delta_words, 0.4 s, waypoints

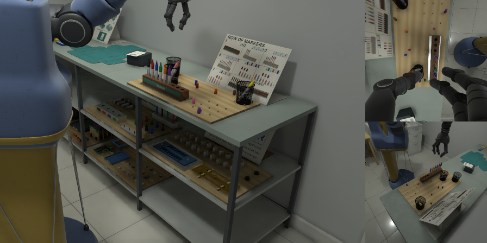R -10 316 1746, 0 100 0, -76 0 -65, 31, tips 0 -21 177, 15 45 178, -15 19 178. Base. Camera 1462, 2 43 90, 100 -4 0

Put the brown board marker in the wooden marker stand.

R right 42 down 112 away 96 tipnear 7 ccw 14 tipleft 19 open 1t500499500i500500500m500501500 B500500500
